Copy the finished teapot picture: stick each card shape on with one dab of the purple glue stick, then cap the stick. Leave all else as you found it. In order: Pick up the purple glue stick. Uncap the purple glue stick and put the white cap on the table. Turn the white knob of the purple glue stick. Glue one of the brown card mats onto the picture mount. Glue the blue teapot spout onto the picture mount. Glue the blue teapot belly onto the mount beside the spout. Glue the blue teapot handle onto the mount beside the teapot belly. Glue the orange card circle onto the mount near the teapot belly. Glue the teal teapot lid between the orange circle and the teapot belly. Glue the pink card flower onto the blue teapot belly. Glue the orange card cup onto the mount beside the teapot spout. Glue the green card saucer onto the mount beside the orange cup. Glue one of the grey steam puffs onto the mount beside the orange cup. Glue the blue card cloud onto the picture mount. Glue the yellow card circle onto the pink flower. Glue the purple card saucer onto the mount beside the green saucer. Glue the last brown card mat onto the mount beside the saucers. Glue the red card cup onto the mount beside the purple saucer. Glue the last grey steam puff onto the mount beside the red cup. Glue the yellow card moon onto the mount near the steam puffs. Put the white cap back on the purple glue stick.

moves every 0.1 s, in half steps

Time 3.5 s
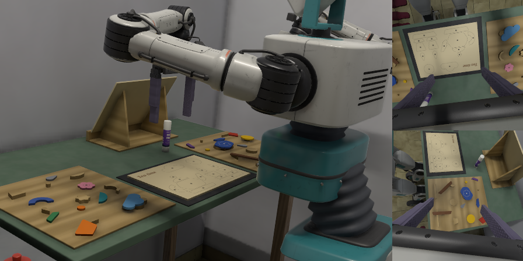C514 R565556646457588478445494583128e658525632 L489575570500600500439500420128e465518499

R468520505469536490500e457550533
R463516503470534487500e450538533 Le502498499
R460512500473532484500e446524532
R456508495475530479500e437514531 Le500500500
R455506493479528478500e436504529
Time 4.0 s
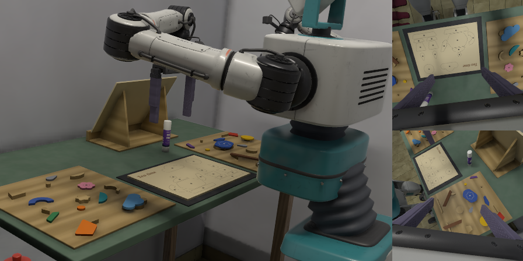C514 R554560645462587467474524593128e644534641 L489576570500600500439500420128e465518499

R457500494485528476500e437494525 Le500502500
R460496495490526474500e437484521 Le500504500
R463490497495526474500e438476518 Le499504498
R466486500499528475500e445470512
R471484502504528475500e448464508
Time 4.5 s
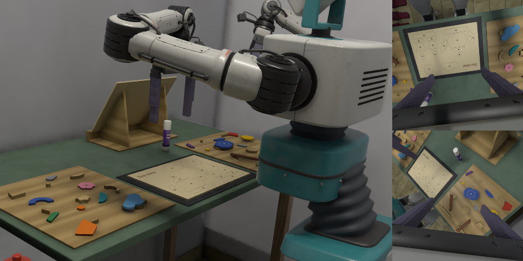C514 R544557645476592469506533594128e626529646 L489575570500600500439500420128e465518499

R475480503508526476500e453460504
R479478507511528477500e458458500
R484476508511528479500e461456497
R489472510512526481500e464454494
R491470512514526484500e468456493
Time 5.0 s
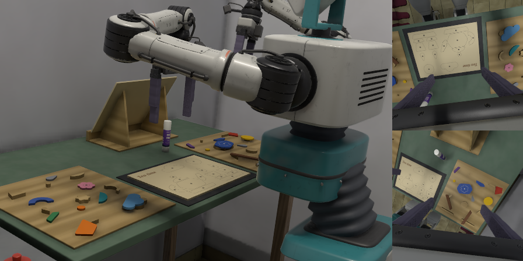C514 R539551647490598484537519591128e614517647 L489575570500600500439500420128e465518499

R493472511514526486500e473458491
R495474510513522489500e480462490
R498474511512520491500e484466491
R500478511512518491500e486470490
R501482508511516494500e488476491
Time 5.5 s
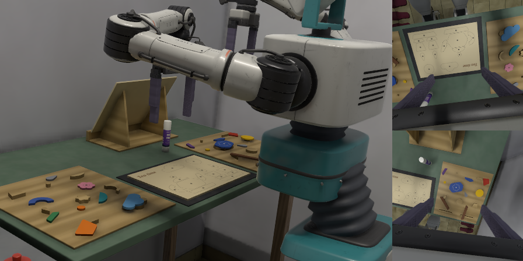C514 R538544650498600497556504583128e608507644 L489576570500600500439500420128e465518499

R500484506507512495500e493482492
R501488504505508496500
R501494502
hold
hold
hold
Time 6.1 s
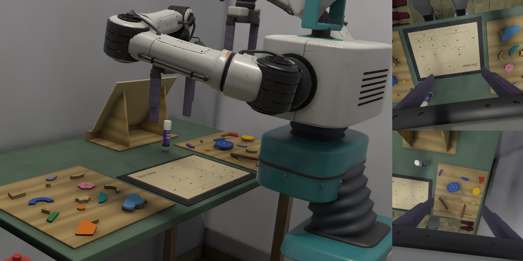C514 R538542651500600500560500580128e607504643 L489575570500600500439500420128e465519499

R500504500 L500504500
R500516500e502516499 L500518500e500514500
R500534500e500532500 L500534500e500532500
R498546501e503542501 L500544500e500544500
R498548501e503544501 L500548500e500544500
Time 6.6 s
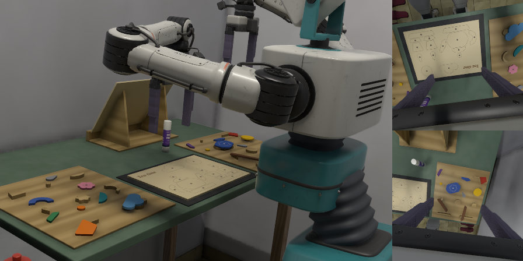C514 R538548651500600500560500580128e607510643 L489582570500600500439500420128e465525499

R500546500e503544501 L500546500e500542500
R502540499e503540501 L500540500e500540500
R500534500e502536499 L500536500e500536500
R500528500e499532498 L500528500e502532499
Re497522497 L500512500e502520499
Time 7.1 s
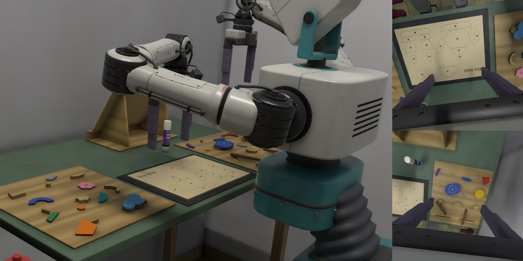C514 R538560651500600500560500580128e607521643 L489594570500600500439500420128e465535499

hold
hold
hold
hold
R484498502503500503500e494488496 L493496492500486500500
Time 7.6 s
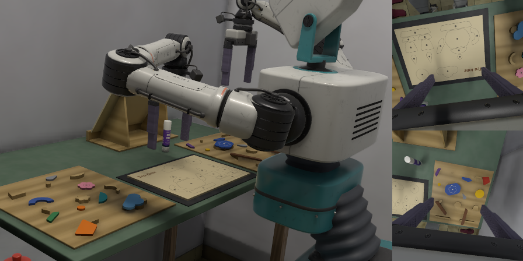C514 R538559651500600500560500580128e607522643 L489593570500600500441500420128e466536499

R463494503505500507500e483474489 L482490481500468500500
R433484503509500512500e470464481 L466480465500442500500
R409480507512502515500e451466477 L456472454500422500500
R396478508515502518500 L449466448500410500500
R391478510516500520500 L446466445499406498500
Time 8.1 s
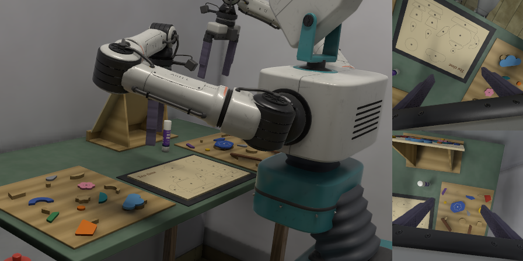C514 R516555653487599510561500579128e596514638 L478586558500600500504500400128e463533487

R388480509514500521500 L446466445499406498500
R386486509513500519500 L446466445500404500500
R386490509516500520500 L446466445498404501500
R386494507516500520500 L446466445498406501500e507480449
R390496508514500521500 L448464444500406500500
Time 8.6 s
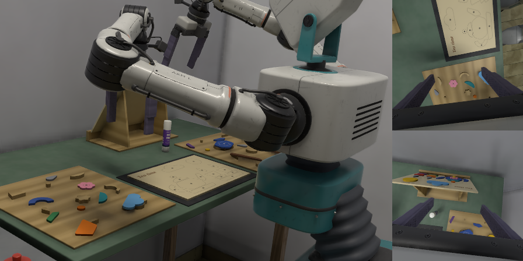C514 R485552655471593523561500579128e576513629 L462576543500600500582500443128e463528472

R401498508513500519500 L448464444500404500500
R425496506511500513500 L447466447500404500500
R453498504507500508500 L447466447498406501500e515472460
R478500504 L446466445498406501500e517468464
R494500502501500504500 L447464447500406500500e514480469
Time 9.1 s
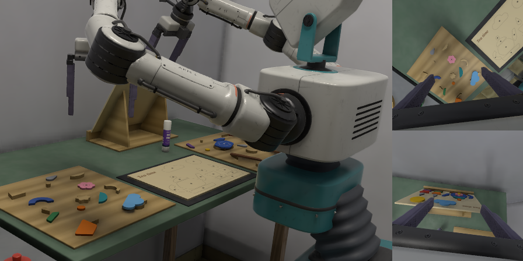C514 R470551656463589529561500579128e565515622 L447566528500600500595500531128e467523460

L449468446500408500500e516478473
L453470451498416501500e516476479
L466476464498438501500e510484488
L479486478498462501500
L490494491499482503500
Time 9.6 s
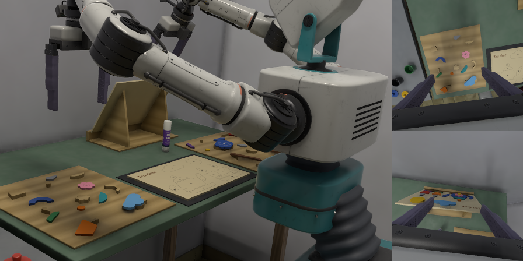C514 R470551657463588529561500579128e565515623 L438560518501600500561500579128e470519455

hold
hold
R512504487498494501460 L510506516505512496460
R530508472499486503460 L522514532510524492460
R550508461498476507460 L537522548516538492460
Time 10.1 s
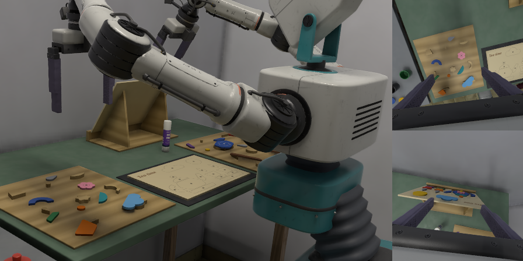C514 R473552653460588527557501582128e571515627 L440562521503600504567495574128e469520455

R562510448498468507500 L548526561522548490500
R570520436497464510500 L556532573528556490500
R575532426498458511460 L565538585535564492460
R565556426500454513462 L569538592540568494460e488534502
R532586435502454516500 L570538594545570496460e488536507
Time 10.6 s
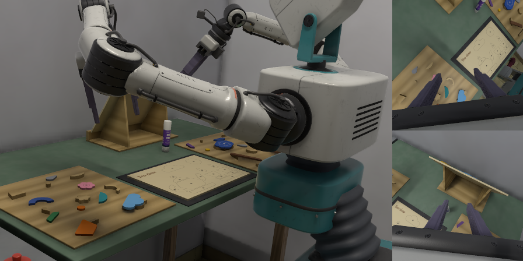C514 R492562634442581508520504598050e601523642 L458572545521594528595474515088e466528456

R500606447502456518500 L571540596549568499460e486542509
R481610460505460519500 L571540596551564505461
R479594471505466519500 L569536592552562509500
R484566480503476514500 L568534588553558511500
R490536491503488508500 L557530575548546510500
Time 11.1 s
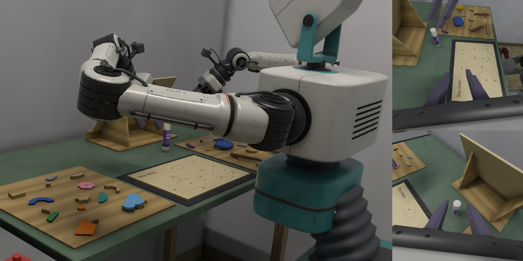C514 R488586625430571492489500599050e609539647 L478582570540576551585489449045e462541461

R496514495 L538520552535530509500
R499502498500498500500 L521510529521516505500
L509504512510506503500
hold
hold
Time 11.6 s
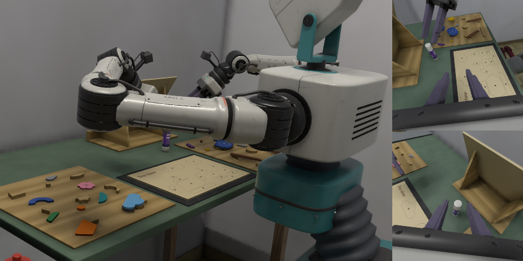C514 R488587625430571491487500599050e609541647 L482584575543570556579500439045e461546463

R494512500
R487526500
R483532500
R481530500
R483524500
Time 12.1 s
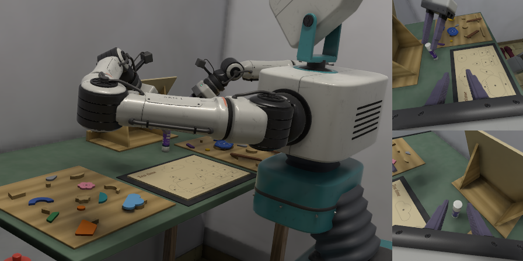C514 R484594625430571491487500599050e605543647 L482584575543571556579500439045e461546463

R487514498
R494506500
hold
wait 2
R500500500500500500460
R500500500500500500460
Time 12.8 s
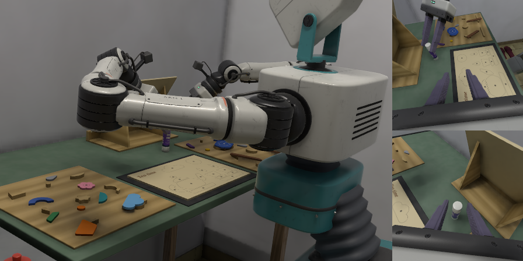C514 R482595625430571491487500599050e603544647 L482584575543571556579500439045e461546463

R500500500500500500460
R500500500500500500460
R500500500500500500476
hold
R500494500e502488499
R500480500e499484498
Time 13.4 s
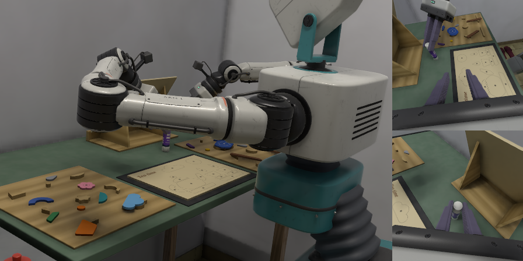C514 R483595625430571491487500599024e603543647 L482584575543571556579500439045e461546463

R502468493486510497500
R504466482462528488500
R508472469443542482500
R511486460432550478500
R513498453428554473500
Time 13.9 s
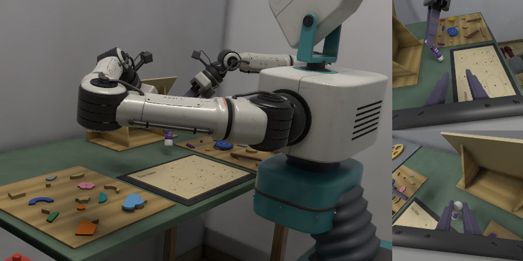C514 R484587619434573482518538591024e602540647 L482584575543571556579500439045e461546463

R514506450427556469500
R513508453431558468500e489494498
R513508455431558463500e489494498
R513508453433558461500e489496498
R513512453434558458500e489498498
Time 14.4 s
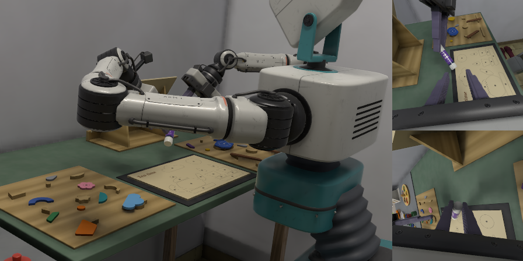C514 R488589605444575465572565526024e599539646 L482584575543571556579500439045e461546463

R513510453437558455500
R515510454438556452500
R513508455442554451500
R513508455446552450500
R510506464456544456500
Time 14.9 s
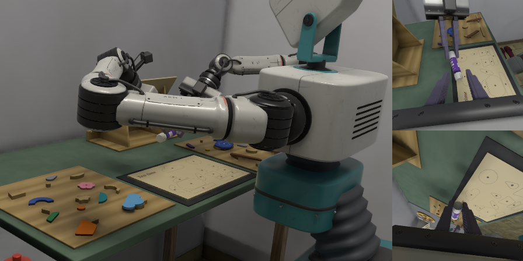C514 R491592592455573448586520453024e595539646 L482584575543571556579500439045e461546463

R506504476470530470500 L500498500
R504502488484516485500
R502500495494506494500
hold
hold
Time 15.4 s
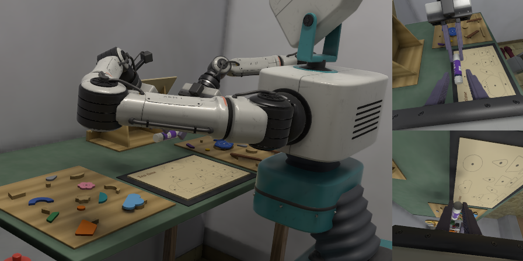C514 R492593589457571444579499439024e594539645 L482584575543571556579500439045e461546463

L508506510
L516514520
L525528534
L530536540
L525532534501500497500e498508529
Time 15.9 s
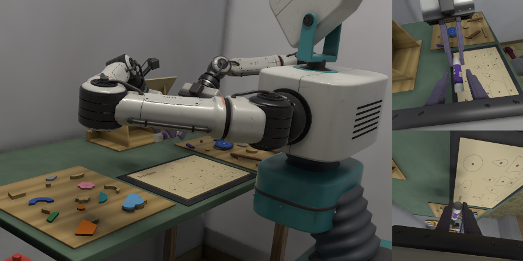C514 R492592589457571444579500439024e594539645 L487590582543571556579500439045e460548469

L516524520e499504520
L507510508
hold
hold
hold
L500500500500502500460
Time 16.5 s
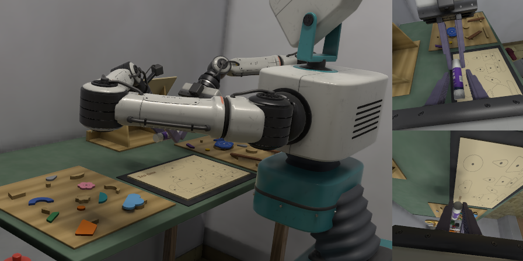C514 R492592589457571444579500439024e594538645 L489593584544570557579499439045e460548471

L500500500500502500460
L500500500500500500460
R500500500
L500500500500500500463
hold
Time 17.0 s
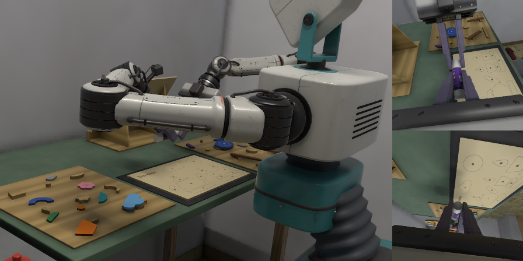C514 R492593589457571444579500439024e594539645 L489593585544570556579500439022e460548471

R501500502 L499500498
R503500503 L497500497
R505500507 L496500495
R506500511 L493500492
R509502514 L490502489
R511502519 L486502484
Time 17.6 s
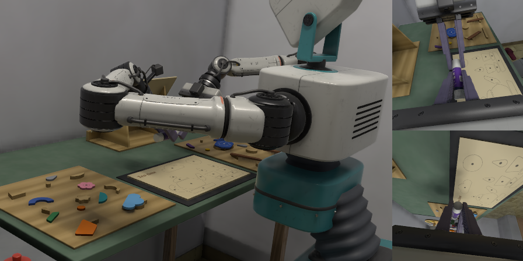C514 R493593590458571444579500439024e595539645 L489593584544570556579500439022e460549471

R511498517 L489498487
R509500512 L492500490
R508500510 L493500492
R510500509 L493500492
R507500508 L495500491
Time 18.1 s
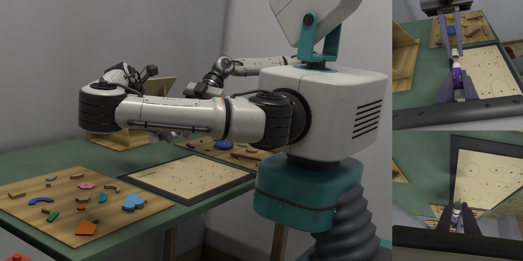C514 R496592593457571444579500439024e598539646 L486593581544570556579500439022e461549468

hold
hold
R500500500
hold
R498502501504496505500 L500500500497494497500
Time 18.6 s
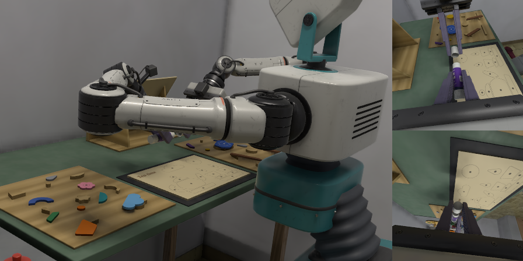C514 R496593594457571444580500439024e599540646 L486593580544570556579499439022e461549467

R492504503513488512500 L502500499490484489500
R487508505527474527500 L504502499480470475500
R479514507543458542500 L505502496471452462500
R474518510552450549500 L505502496463440452500
R470518511559444551500 L505502496459434447500
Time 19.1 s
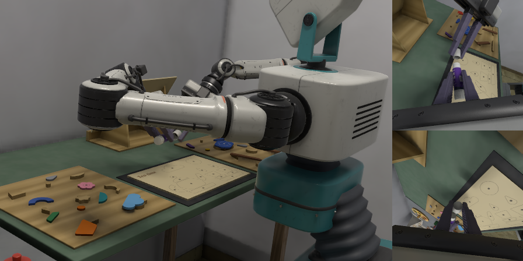C514 R492595596452574453587539471024e597541646 L487593579544570556590465474022e461547466

R470518511563442550500e486498497 L508504497459434447500e502474495
R470516511566442546500 L507502495459434447500
R471516513567442544500 L507502495459432447500
R471518513568440541500 L505504496457432445500
R472518510571440536500 L507502495457432445500
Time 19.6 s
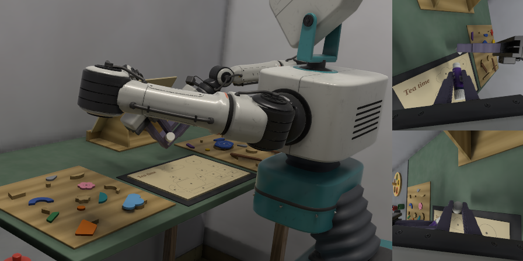C514 R483601599440575472550562560024e593541645 L489594578543570556547429553022e461540465

R472518510572442534500 L507502495459432447500
R472516512573442531500e480490492 L507504495459432447500e504472501
R472518512574442528500e478486491 L505504496459434445500e505468502
R476526511568450524500e478496493 L507502495459434445500
R479536507553460517500e478504493 L507502495459432447500
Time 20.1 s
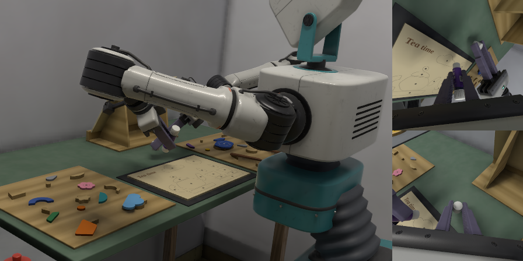C514 R475607602432572488495511599024e587540644 L491595577543570556467455583022e463532466

R485540505534474511500 L507504495460434449500
R493534505515490505500 L505504496461438450500
R498524501 L506502498468448458500
R500514500 L504502499477464472500
R500506500 L501500497488480483500
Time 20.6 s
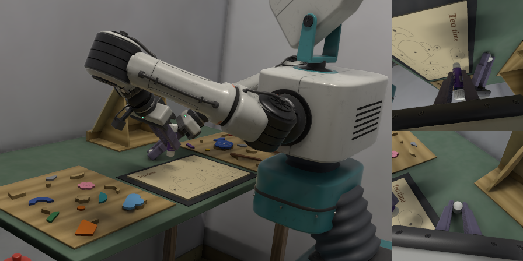C514 R474614603430570491487500599024e584543643 L492596576543571556422498562022e465526467

L500500500495492493500
hold
L500500500
hold
R502504499499500498520
R502502499
R502500499
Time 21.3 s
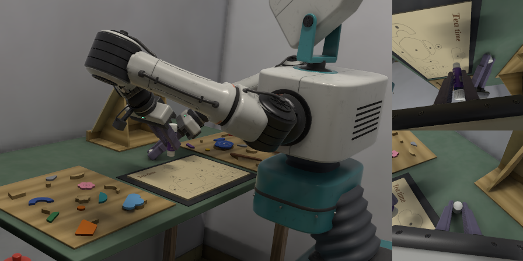C514 R474614603430571490487500599024e584543643 L492596576543571556421500561022e465525467

hold
R500498500
R501496502
R504488501
R509480501
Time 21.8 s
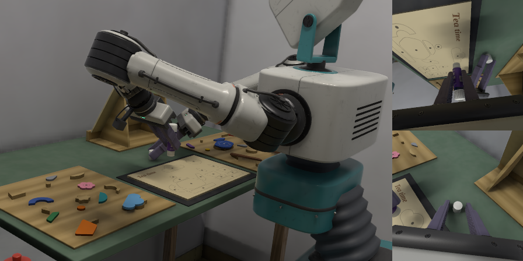C514 R475612602430571490487500599044e585543643 L492596576543571556421500561022e465525467

R515462501496508495500
R523440500486518486500e509454497
R524426491473534473500e495438487
R521420475465552462500e469434473
R517420464462566454500e446432458
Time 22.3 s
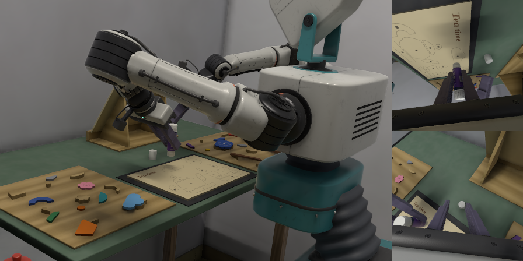C514 R480594599445584493522522595044e584530641 L492596576543571556421500561022e465525467

R514418457464572453500e435430445
R515420452470574453500e433432433
R517424447477578453500
R524438436482580456500
R537460425489580457500
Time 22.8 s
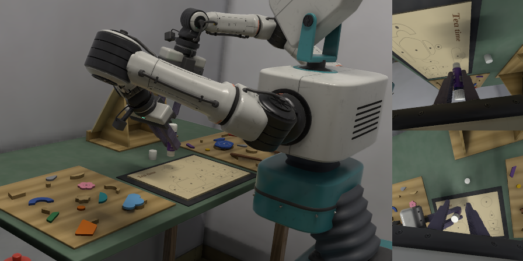C514 R486574584483599497587516546044e566512621 L492596576543571556421500561022e465525467

R537496431495572463500
R525540453501554474500
R515556477501532485500
R506544494500512494500
R501524497
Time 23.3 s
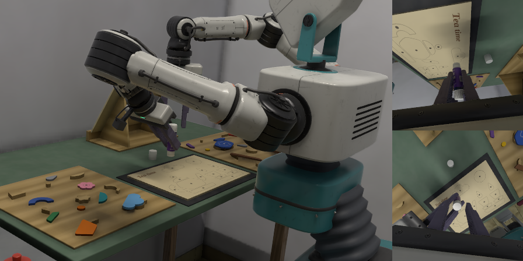C514 R491582575500600500599500513044e557512611 L492596576543571556421500561022e465525467

R500510500
hold
hold
R501506502500498500475
hold
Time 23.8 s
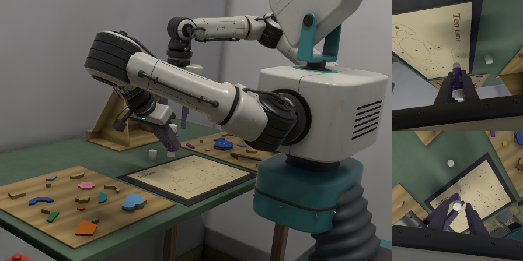C514 R491582575500600500599500513044e557512611 L492596576543571556421500561022e465526467

hold
R500506500
hold
R500502500500500500493
R501502502500488500500
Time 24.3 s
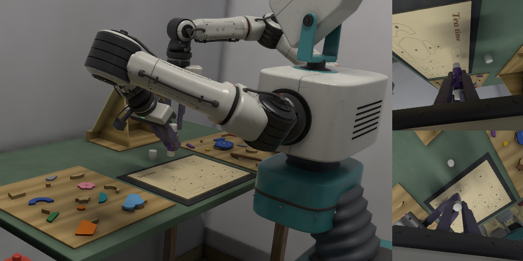C514 R491583574500600500599500514023e557512611 L492596576543571556421500561022e465525467

R501500502500466500500
R501500502499438498500
R500500500499414498500
R500502500500400500500
R502502499500394500500
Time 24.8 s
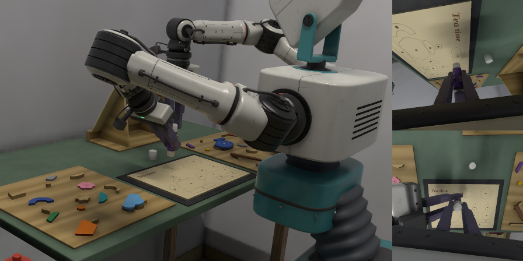C514 R490583574500600499563500577023e555516613 L492596576543571556421500561022e465525467

R503500501500392500500
R501500502500394500500e498514507
R501500502500394500500
R501500502500394500500
R501500502500394500500
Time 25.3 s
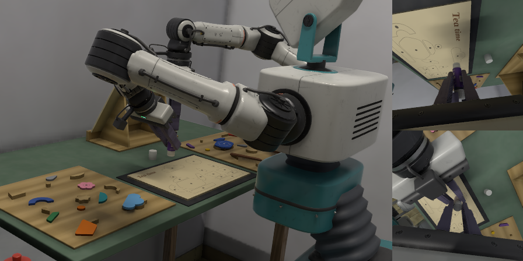C514 R491583574500600500467500594023e554521615 L492596576542571556421500561022e465525467

R501500502500394500500
R501500502500394500500
R501500502500392500500
R501500502500392500500
R501500502499394498500
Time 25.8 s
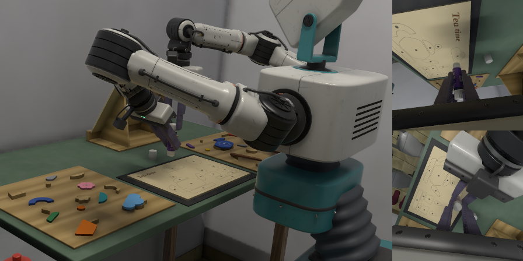C514 R491583574500600500402500520023e553526616 L492596576542571556420500561022e465525467

R501500502499394498500
R501500502500394500500e499506503
R501500502500394500500
R501500502500394500500
R499502503499406498500
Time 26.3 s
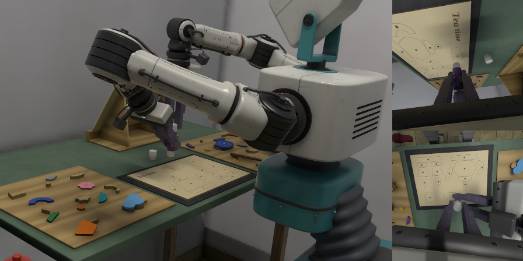C514 R491583574500600500431500428023e552529616 L492596576543571556420500561022e465525467

R499500503499428498500
R501500502500454500500
R501500502500480500500
hold
hold
R501500502500502500510
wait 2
